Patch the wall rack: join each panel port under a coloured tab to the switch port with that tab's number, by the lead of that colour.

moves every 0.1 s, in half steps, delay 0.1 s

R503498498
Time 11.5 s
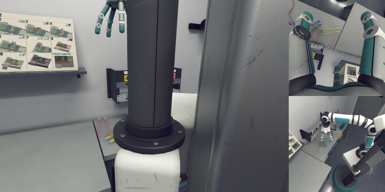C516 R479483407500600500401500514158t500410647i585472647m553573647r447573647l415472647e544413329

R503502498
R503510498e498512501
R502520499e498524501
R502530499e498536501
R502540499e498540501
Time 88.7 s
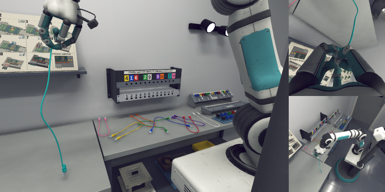C516 R431498376457590509416464460006t500498641i486505614m505512640r491516642l521507589e554466349

R462520465503482498500
R469520472502484496500
R475520478501488497500
R483520485501492497500
R490518490501496497500
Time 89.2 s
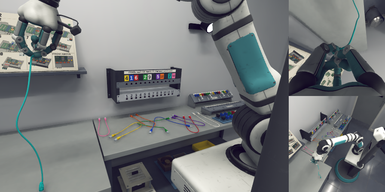C516 R420505366460591505423469445006t500497641i486505614m505512640r491516642l521507589e543470348

R497514495499498496500
R501510497
R502506499
R504500499500500500500
hold
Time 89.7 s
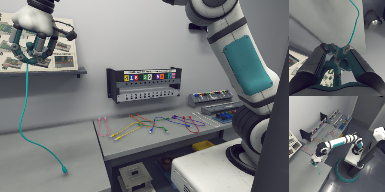C516 R417509365462592504423471443006t500498641i486505614m505512640r491516642l521507589e540472348

hold
hold
R481520522503500501500
R463542545
R452554557503500501500
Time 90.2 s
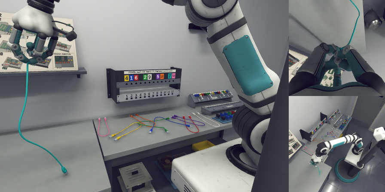C516 R417509365462592504423471443006t500498641i486505614m505512640r491516642l521507589e539473349

R453550556502502503500
R458552552501506502500
R463556552499510503500
R466562550497518502500
R472564548494524502500
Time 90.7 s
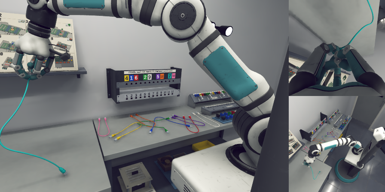C516 R403526381462592507421471445006t500497641i486505614m505512640r491516642l521507589e526483355

R474566547492526503500
R475568548492528503500
R477568547492528503500
R477568545491530504500
R490564538488542501500
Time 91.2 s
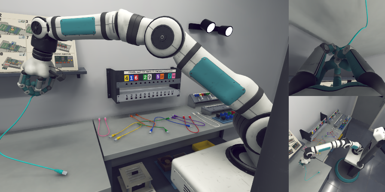C516 R395543393463592509412468465006t500498641i486505614m505512640r491516642l521507589e517494361

R504558531488552496500
R516548520487558495500
R526540514484560494500
R531534510482560495500
R533534509482560495500
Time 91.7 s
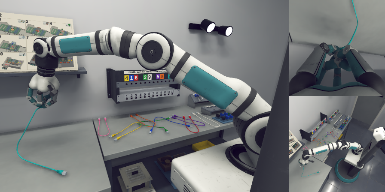C516 R395560402471595513406469516006t500498641i486505614m505512640r491516642l521507589e512501364

R532534508481562496500
R533532506480562499500
R535532505481560501500
R537532504482560502500
R538534496482562502500
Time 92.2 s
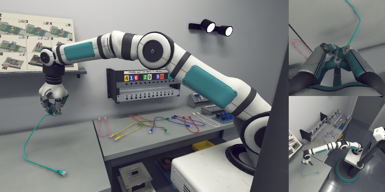C516 R403569404480597511426478564006t500497641i486505614m505512640r491516642l521507589e513500366

R541536489485562503500
R543534478487562502500
R547536470486562500500
R550536464486562500500
R551538461488562501500
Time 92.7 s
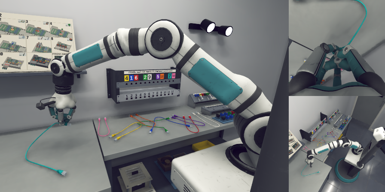C516 R414580401483598506479490597006t500498641i486505614m505512640r491516642l521507589e519493365

R550538459488562501500
R550538459488562501500
R550538459489556498500
R546536457491548494500
R540536456491538487500
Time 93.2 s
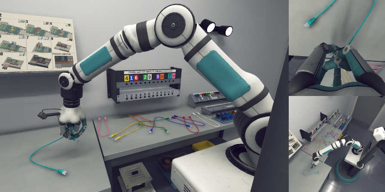C516 R427591390487599504535501594006t500498641i486505614m505512640r491516642l521507589e524485360

R535536455490530482500
R533536456489524481500
R532534459489522481500
R526534468490518485500
R518532476492512488500
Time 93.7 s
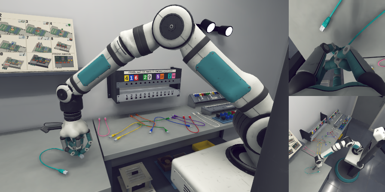C516 R437601379502600498560501580006t500497641i486505614m505512640r491516642l521507589e522487358

R512528485496506493500
R507526493498502497500
R504524499
R503524501
R502514499
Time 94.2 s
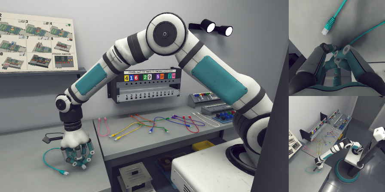C516 R439609375508599493564500576006t500498641i486505614m505512640r491516642l521507589e518491359

hold
hold
Rt500499499m504505500r501500500
Rt500488503m505505500r500498502
Rm506504500r502494500
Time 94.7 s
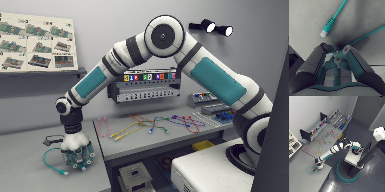C516 R439611375508599493564500577007t500498641i486505614m506512640r491517642l521507589e517492359

Rt500489503m505504502r501493500
Rt500489502m501502502r501496500
Rt500489502m499500502r499501501
Rt500489501r499504501
Rt500489501
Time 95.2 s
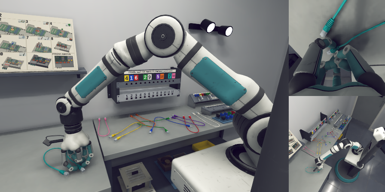C516 R439611375508599493564500577018t500483644i486505614m511517641r492511643l521507589e517492359

Rt500489501
Rt500489500
Rt500491500
Rt500495500
Rt500497500
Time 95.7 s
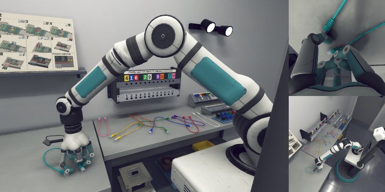C516 R439611375508599493564500577030t500467644i486505614m510516642r491515644l521507589e517492359

Rt500497500
Rt500496500
R504498499500502500500
Rt500496499
R504498499t500496499
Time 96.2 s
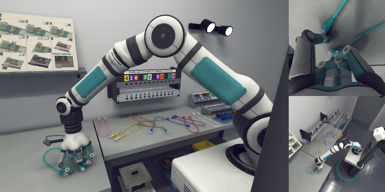C516 R439611375508599493565500576033t500464644i486505614m510516642r491515644l521507589e517492359

R504496499
R504492499m500499502r500499501
R504482499t500499500m499497502
R504470499m498495501r500498502
R510460508502496503500m498496501
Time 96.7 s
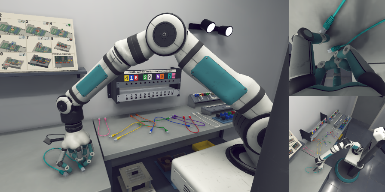C516 R440609375508599493565500576034t500460643i486505614m510515644r491515645l521507589e518491359

R516456520506490506500m499498502
R523452530507484507500m500500502
R527452537508482509500m501501502
R531452539510480510500
R531452542510480510500
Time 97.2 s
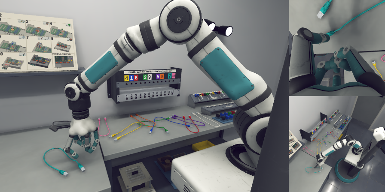C516 R445598383502600499556499583032t500459643i486505614m509513646r491513646l521507589e526483358

R530452540510480510500
R530454540508480512500
R531454539508480512500
R532454541508480512500
R531452542506480513500
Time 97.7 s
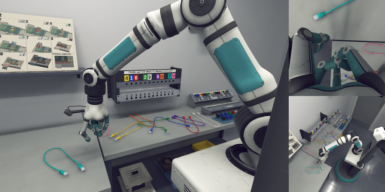C516 R452586394490599506539498592033t500459643i486505614m509513647r491513646l521507589e540473358

R531452542506480513500
R524464532504484509500
R512482514
R504496502
R502498499
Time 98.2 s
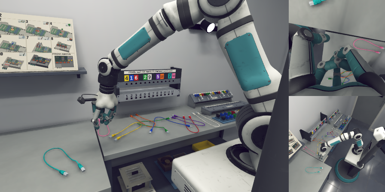C516 R457577402482598508527498596033t500459643i486505614m509513647r491513646l521507589e550468358

hold
hold
R527496525505474497500t500505494i536488532m502502486r498502486l467489551
R550494553508448490500t500509490i597468534l405469561
R560492568511438488500t500511491i623460508l367457532
R560492568512438489500t500510495
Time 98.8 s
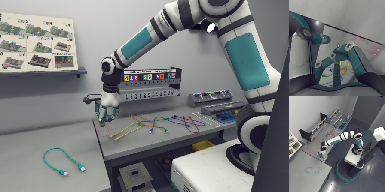C516 R460577405483598508515495599029t500462640i499500633m509512640r491513639l514505614e552468360

R561492565513438491500
R560494563513436491500t500503500
R555496564515436490500
R553500563515438490500
R549504561512438489500t500504499i501500499
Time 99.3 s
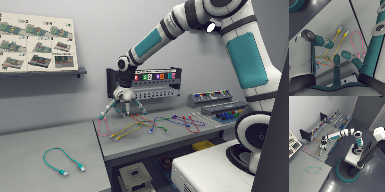C516 R477576425487599511452484586026t500474633i612463630m511515633r489515632l388464630e557467363

R546510561512438489500t500506500
R542514561513438487500t500503499m499499499r501499499
R538518559514438485500t500505497i497501503m497496497r503496497l503501503
R535520559516438484500t500502500i501500500m499500500r500500501l500499500
R533522560519440485500t500503499i499500501m499499499r501499499l501500501
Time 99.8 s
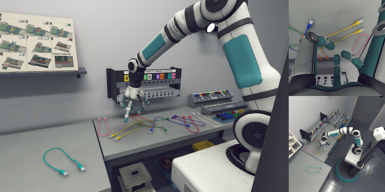C516 R488579442490598515411485544021t500479632i612464629m511514632r490514631l388464629e557469369

R532524558522440485500t500499502i501500499m502502502r498502502l499499499
R532524558523440487500t500500501
R534526557522440490500i503499497
R534526557523440494500
R534524557524442496500
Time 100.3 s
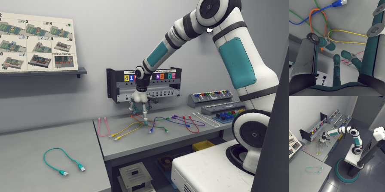C516 R496586459490595528401494487022t500481633i610464632m511515633r489515633l387463629e557471375

R531522554523446499500
R522514536516464499500
Rl495502496
R496504515497496499500l493502495
hold
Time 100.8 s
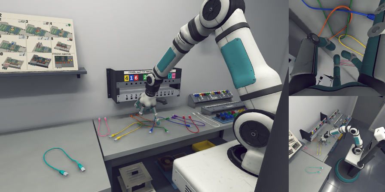C516 R502590468479590539412501452022t500481633i611464631m511515633r489515633l396462635e560472378

Rl491502494
Rl490502493
Rl489503492
Rl488503491
Rl486503490
Rl485503488
Rl484502487
Rl483502486
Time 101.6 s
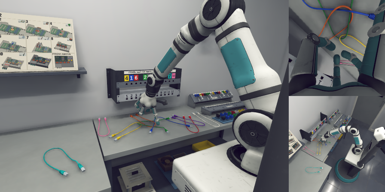C516 R503591469478589540412500453022t500481633i611464630m511515633r489515633l395464635e560471378

Rl482501485
Rl482501484
Rl481501483
Rl481500481
Rl480500480
Rl480500479
